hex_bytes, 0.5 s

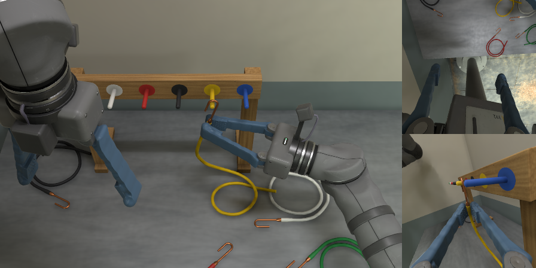R 7 663 546, -94 -8 34, 33 12 94, 7. L -158 482 312, 0 100 0, 97 0 -23, 124. Camera 892, -1 78 62, 100 1 0

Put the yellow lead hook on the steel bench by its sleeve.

8017417BB800800800FFC800800800800800800000
